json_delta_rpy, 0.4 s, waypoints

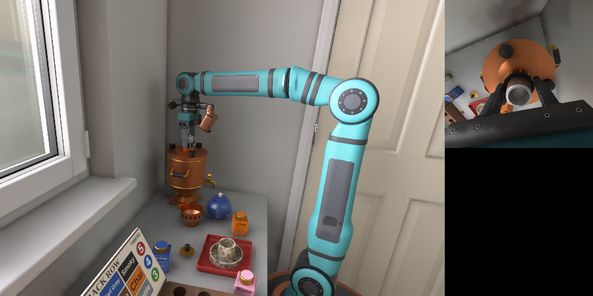R 608 64 258, 0 0 -100, 33 -94 0, 58. Camera -66 806 558, 54 -79 -30, -81 -58 8

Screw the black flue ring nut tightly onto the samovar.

{"arm": {"position": {"x": 0.0, "y": 0.0, "z": -2.0}, "rotation": {"roll": 0.1, "pitch": -0.3, "yaw": 0.3}, "grip": 0.63}}
